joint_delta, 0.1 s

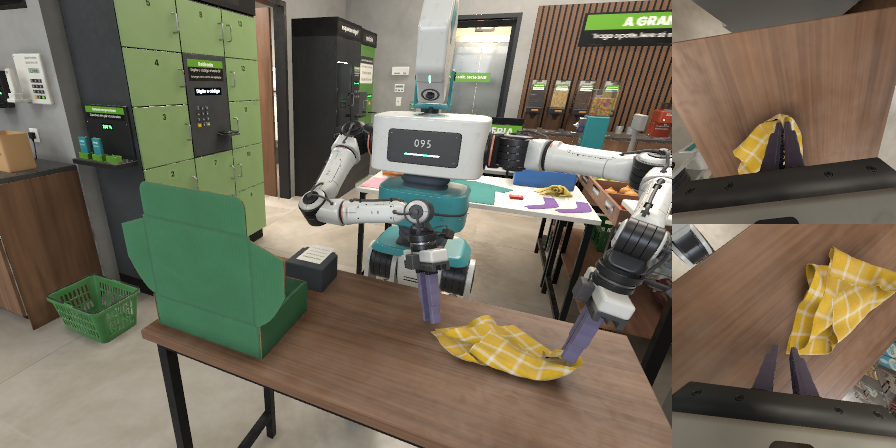R joints 57 5 -80 100 42 -84 134, 410 118 30, 28 27 -92, 66 64 39, 22. L joints 93 68 -106 89 101 -74 -71, 467 395 68, 1 -17 -99, 100 2 0, 3. Torso joints 403. Base. Camera 1186 205 558, -85 -38 -36, -42 91 2

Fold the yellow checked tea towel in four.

R525463519432565457465506 L500500500500500500500503 B500500500
